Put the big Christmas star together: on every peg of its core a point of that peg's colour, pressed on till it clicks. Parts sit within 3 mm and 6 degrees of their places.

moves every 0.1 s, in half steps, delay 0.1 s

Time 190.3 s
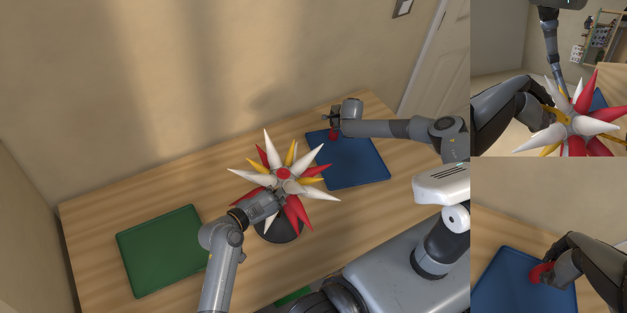C551 R593794525500600500504500600019t517527623i525560625m506563625r486543556e643709434 L523735402529558576418556489009t516468623i525442624m506443625r486457556e482737279

hold
Ri499489496
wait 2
L500502500501500498500
L501508503503500497500
L501510504506502496500
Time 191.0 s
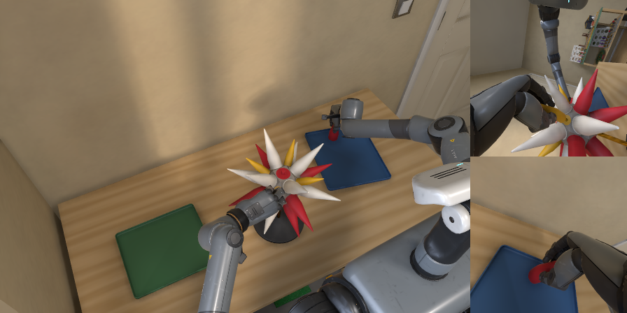C551 R593794525500600500504500600018t517527623i525560624m506563624r486543556e643709434 L523736403530557577419557489009t516468623i525442624m506443625r486457556e483738279

L502508507
L504506508
L504508508
L503508510
L503506510
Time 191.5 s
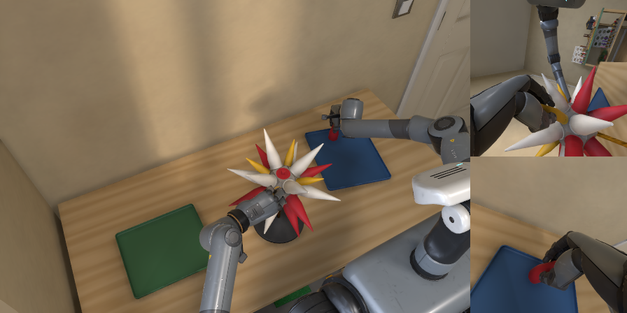C551 R593794525500600500504500600018t517527623i525560624m506563624r486543556e643709434 L523738405531555577419558491009t516468623i525442624m506443625r486457556e484740281

L503506510
L504506508
L504506508
L504506508
L503506510
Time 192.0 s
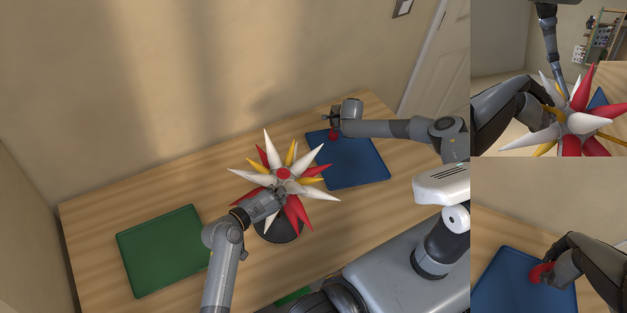C551 R593794525500600500504500600018t517527623i525560624m506563624r486543556e643709434 L524740407531555577419558491009t517468623i525442624m506443625r486457556e483741283

L504508512
L503510514
L504514518
L505516521
L501502504 B500500500
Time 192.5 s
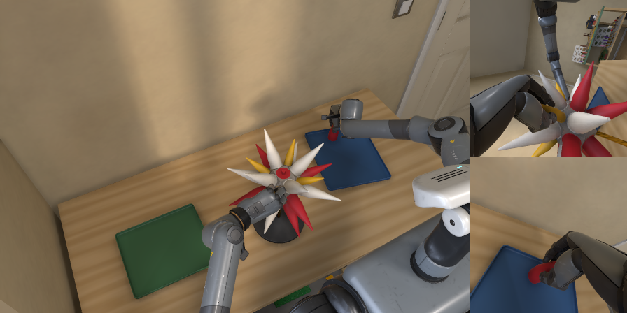C551 R592793524500600500503500600018t517527623i525560624m506563624r486543556e643709434 L524740407531554578419558491009t517468623i525442624m506443624r486457556e483742284

hold
Lt503474490i499514495m500513493
hold
hold
hold
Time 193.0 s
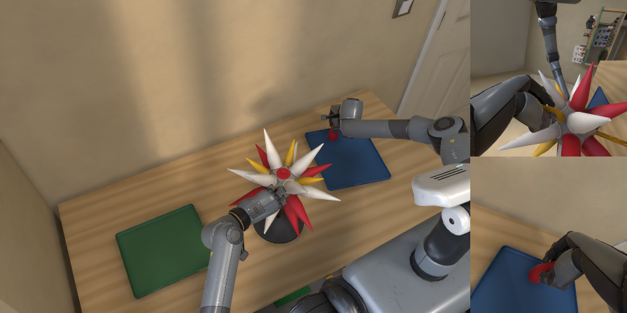C551 R592793524500600500504500600018t517527623i525560624m506563624r486543556e643709434 L524740407531555578419558491009t517468623i524442625m506443624r486457556e483741283

L501500504
L499498502
hold
hold
R500474500 L500496500t502480493i499510496m500509495
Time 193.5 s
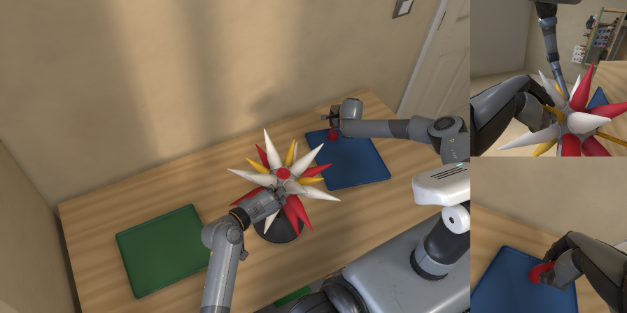C551 R593794524500600500504500600018t517527623i525560624m506563624r486543556e643709434 L524740407531555577419558491009t517468623i524442625m506443624r486457556e483741283

R502442501 L499494496t501493499i500504499m500503499
R502406501t503526492i499488496m500486494 L495484483t500501500i500499500m500499500
R501382498t504527491m500485493e529438502 L489474471t500501500i500499500m500498500
R499366497500498500500t504528490i499487495m500484493e529428498 L486472461t500502500i500498500m500496501
R498364495 L484476462t500502500i500497500m500496500
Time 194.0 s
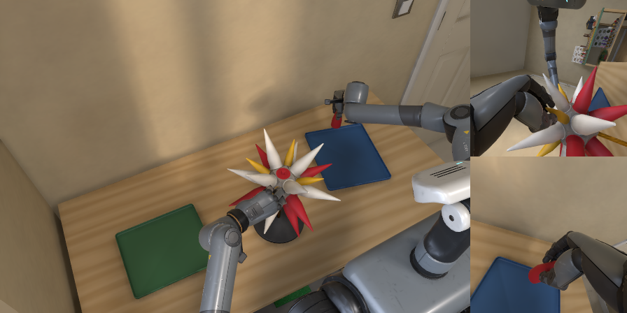C551 R593768525499600501503499600018t517527624i525560625m506563625r486543556e650695433 L522736402531555577419558490013t517470623i525441625m506442624r486457556e485739278

R490366486498496499500 L469476468493498502500t500507500i501491500m500490500r500502504
R480370474 L446476474484496503500t500512500i501486500m500485500r500503506
R466380454498496499500e517446487 L415488488473494505500t500513500i501485500m500485500r500502507e467454498
R452394432498494499500e516448486 L388500504463490508500t500507500r500501506e446434519
R442412413498494499500e511456487 L379506516454488511500t500503500r500500504
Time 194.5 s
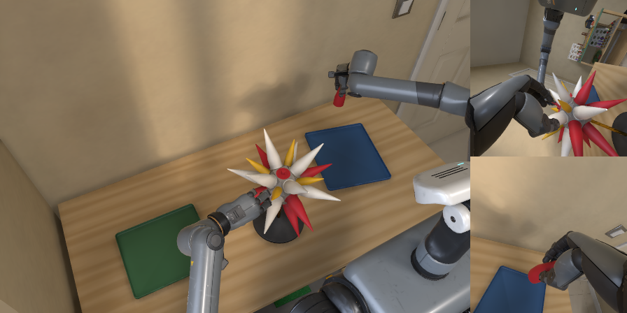C551 R587737516499600501500499600018t517527623i525560624m506563625r486543556e655682431 L507732396526567569418553479041t517482623i526425625m506426624r487460563e482733274

R435428404498494499500 L384510520449486511500i500499500
R432440399498494499500 L389514524448486513500r500500501
R431448396498494499500 L393520525448486513500
R428456393496494499500 L393528525448486513500
R425460390496494499500e469474504 L391538524450486514500
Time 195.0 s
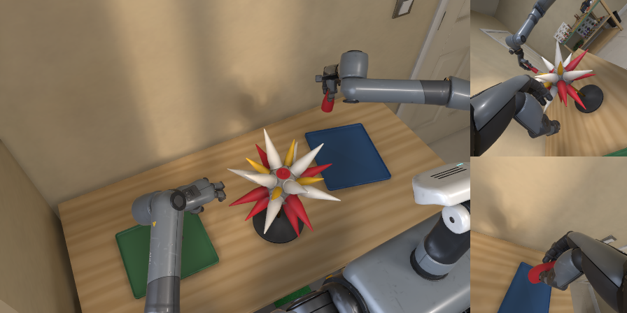C551 R568718486500600500494500600018t518527623i525560624m506563625r486543556e655673429 L472738401509596527419523446044t517484623i526423625m506423624r487460566e466711293

R424464387498494499500e463472503 L400554523459488513500
R424468387498494499500e453476506 L417566519467490509500
R424472387e444478507 L448566513478494507500
R425476385497496501500e436480507 L476556508489496507500
R425482384498494499500e428480504 L495534502
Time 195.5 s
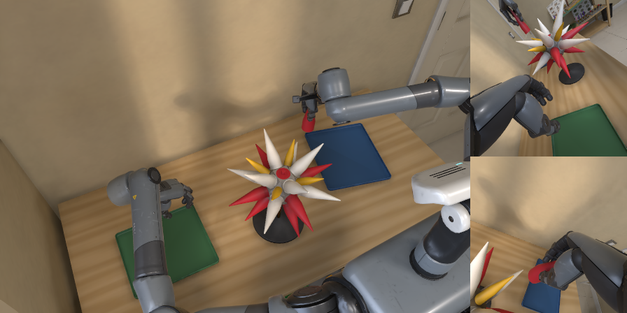C551 R549710459500600499489501599018t518527623i525560624m506563625r486543556e646667430 L453752404501600501423501437044t517484623i526423625m506423624r487460566e464711309

R426490386e422480499 L500512500499500502500
R433510397500496500500e422488497
R442534413e430500498
R464548447
R487548478
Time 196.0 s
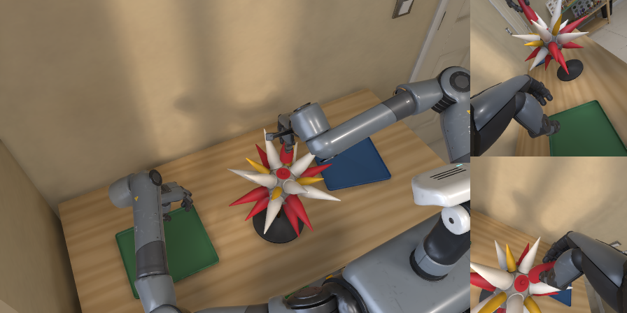C551 R531715431500600499486501599018t518527623i525560624m506563625r486543556e623664430 L452755404500600500423500436044t517484623i526423625m506423624r487460566e464713310

R499530496t502528490m500484492
R503512499
L503498499
hold
hold
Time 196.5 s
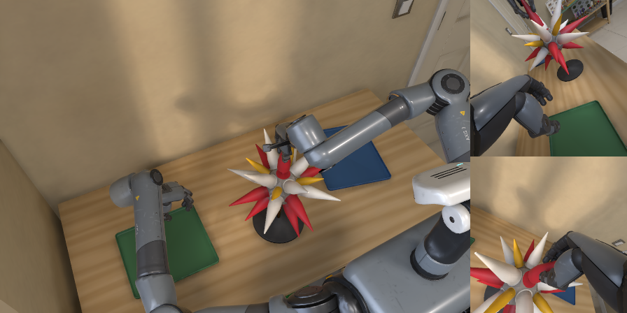C551 R530719430500600499486501599018t517527623i525560624m506563625r486543556e622666431 L452755404500600500423500436044t517484623i526423625m506423624r487460566e464713310

hold
hold
hold
R501500496
R501502492497500501500
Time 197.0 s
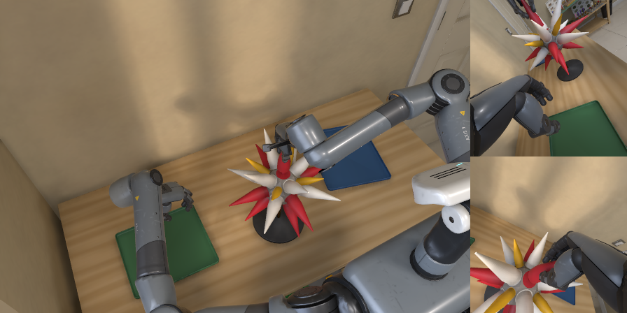C551 R530719430500600499486501599018t517527623i525560624m506563625r486543556e622666431 L452755404500600500423500436044t517484623i526423625m506423624r487460566e464713310

R500506494
R501508498
R500510500
R500512500
R501512498
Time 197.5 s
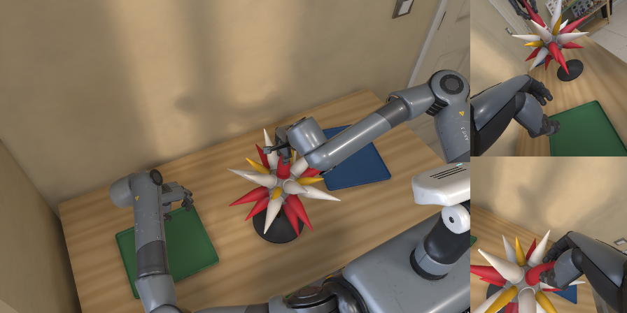C551 R530721429500600498486502599018t517527623i525560624m506563625r486543556e622667431 L452755404500600500423500436044t517484623i526423625m506423624r487460566e464713310

R501510498
R500510500
R500512500
R500512500t502522493i499490496m500486493
R500510500t502519494i499492497m500487494
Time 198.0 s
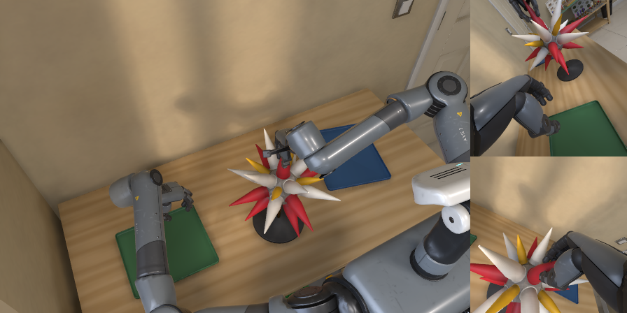C551 R530724429499600498486502599018t517527624i525560624m506563624r486543556e622669431 L452755404500600500423500436044t517484623i526423625m506423624r487460566e464713310

R500512500t502521494i499491497
R502516501t502525492i499490497m500486494
R502520501t503528491i499489496m500485493
R502526501t503529490i499488496m500484493
R499500502498500499500
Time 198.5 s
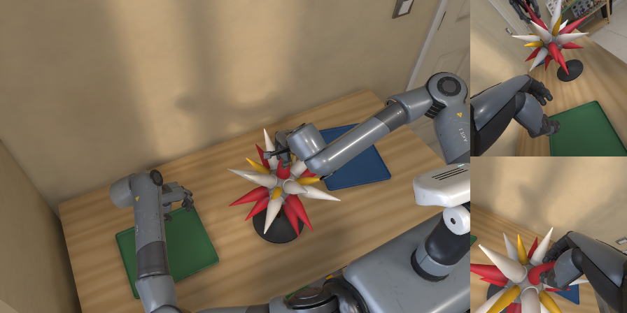C551 R530725429499600499486501599018t517526623i525559624m506563624r486543556e622669432 L453755404500600500423500436044t517484623i526423625m506423624r487460566e464713310

Ri499487495m500486495
hold
R500500500500500500500
hold
R499502502
R502500501
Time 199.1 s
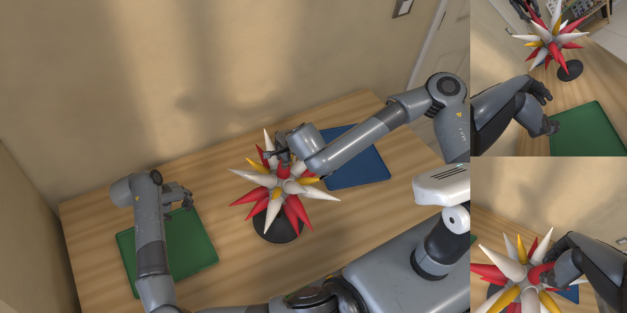C551 R530724429499600498486502599018t517526624i525559624m506563625r486543556e622669432 L452755404500600500423500436044t517484623i526423625m506423624r487460566e464713310

R502496501
R502494501
hold
R500494500500500500500
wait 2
R502498501t502521494i499491497m500490496
Rt500506499i500497499m500497499
R502480501t500499500i500501500m500501500
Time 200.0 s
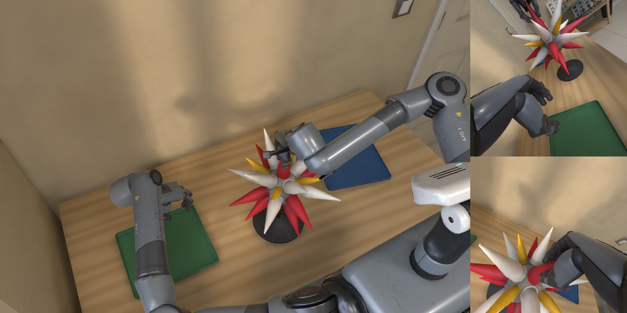C551 R530724429499600498486502599019t517526624i525559625m506563625r486543556e622669432 L452755404500600500423500436044t517484623i526423625m506423624r487460566e464713310

R500458500t500499500i500501500m500502500
R500428500t500498500i500503500m500503500
R510412502501496498500t500497500i500505500m500504500r500500501
R543424511500486500500t500493500i501512500m500509500r500499505e558470491
R582452526498476499500t500491500i501515501m500512500r500497506
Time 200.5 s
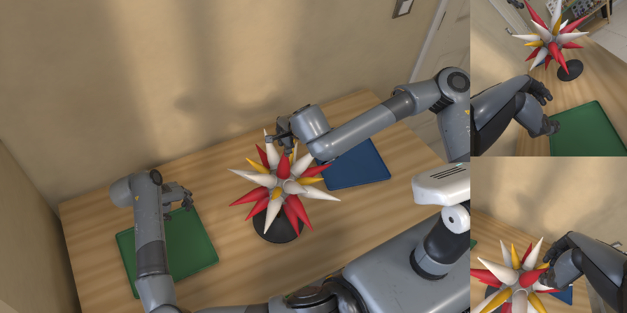C551 R532708430500600498483502599025t517523624i525563624m506566625r486543557e624664430 L452755404500600500423500436044t517484623i526423625m506423624r487460566e464713310

R609482535498468499500t500494500r500498507
R619504537498462499500i501506500r500499505
R607512533500462500500r500500504
R587514525500466500500
R556510516500476500500
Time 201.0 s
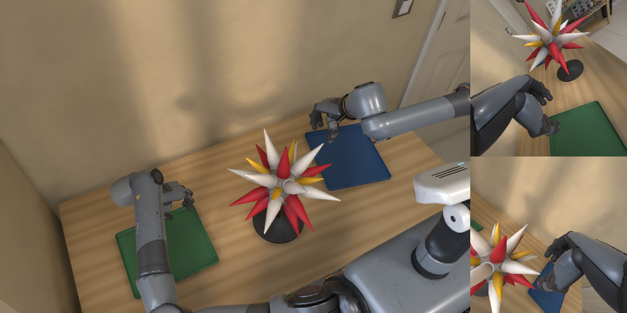C551 R562706439500600499450501587045t517516624i526577625m506577625r487540566e666668422 L453755404500600500423500436044t517484623i526423625m506423624r487460566e464713310

R531506509501484498500
R524506509499488497500
R528508510498488499500
R538508514500484500500
R550512514500480500500
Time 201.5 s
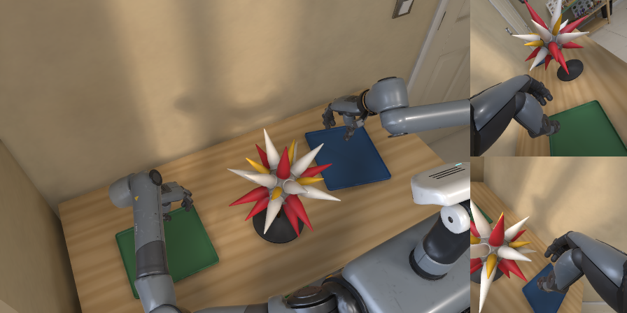C551 R571708442500600499438501578045t517516624i526577625m506577625r487540566e677669414 L452755404500600500423500436044t517484623i526423625m506423624r487460566e464713310

R565518519499472502500
R577524522499464502500
R587532525500460500500
R592542529500458500500
R592554529500458500500
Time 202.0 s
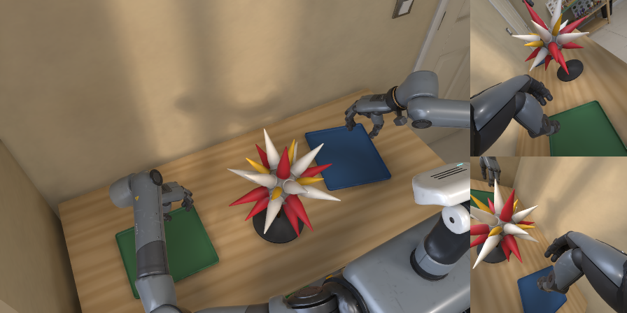C551 R592716448500600499416500554045t517516624i526577625m506577625r487540566e693669394 L452755404500600500423500436044t517484623i526423625m506423624r487460566e464713310

R588564528500460500500
R575578523500466500500
R557586519501472498500e505510498
R535576510501482498500
R514556503501490498500
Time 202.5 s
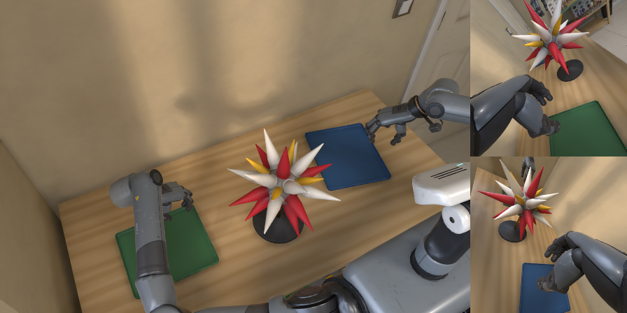C551 R610734454500600500404500529045t517516624i526577625m506577625r487540566e695670388 L452755404500600500423500436044t517484623i526423625m506423624r487460566e464713310

R504532499
hold
R501500498500500500500
hold
hold
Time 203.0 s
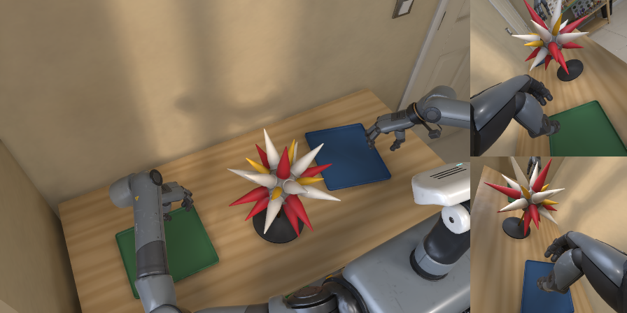C551 R611740454500600500404500527045t517516624i526577625m506577625r487540566e695670389 L452755404500600500423500436044t517484623i526423625m506423624r487460566e464713310

hold
hold
hold
hold
hold
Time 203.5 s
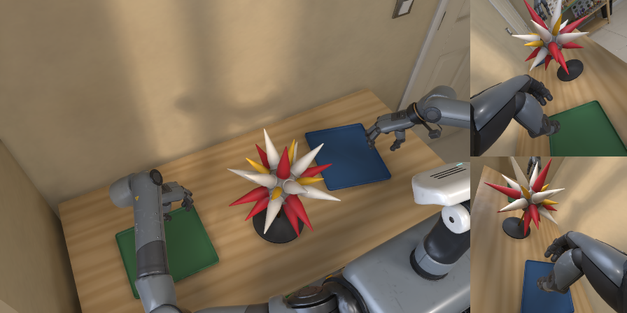C551 R611740454500600500404500527045t517516624i526577625m506577625r487540566e695670389 L452755404500600500423500436044t517484623i526423625m506423624r487460566e464713310

hold
hold
hold
hold
hold
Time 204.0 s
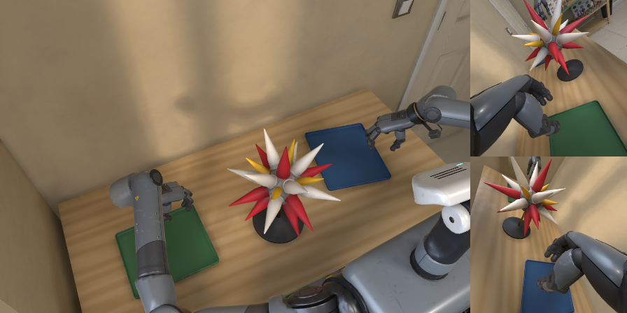C551 R611740454500600500404500527045t517516624i526577625m506577625r487540566e695670389 L452755404500600500423500436044t517484623i526423625m506423624r487460566e464713310

done
